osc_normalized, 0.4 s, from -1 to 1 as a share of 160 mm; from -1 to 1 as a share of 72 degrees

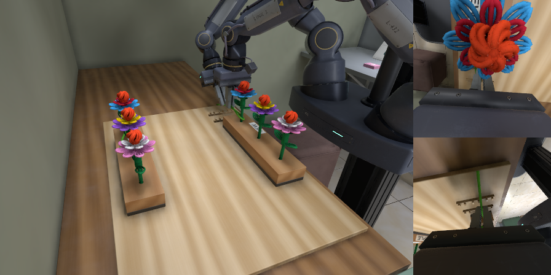R 405 -252 56, -10 58 -81, -99 1 13, 5. L 414 -182 80, 1 0 -100, 100 4 0, 5. Base. Camera 780 517 432, -32 -79 -53, -93 36 2

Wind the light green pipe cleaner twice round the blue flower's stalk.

[0.120, 0.028, 0.011, -0.014, -0.059, 0.090, 1.00, -0.279, 0.133, 0.007, 0.009, 0.021, -0.501, 1.00, 0.000, 0.000, 0.000]
